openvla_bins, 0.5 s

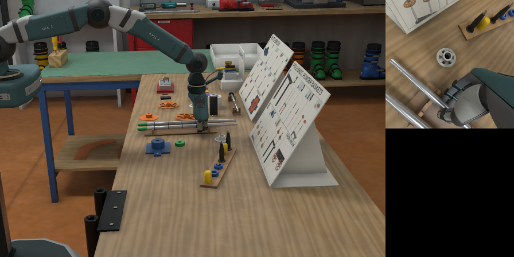R 30 -13 1851, -3 56 83, 7 83 -55, 11, tips 15 33 125, 24 59 126, 6 59 126. Base. Camera 631, -2 -94 -33

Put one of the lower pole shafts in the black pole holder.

126 108 118 128 130 129 0 130 145 121 127 120 124 128 120 124 128 128 128
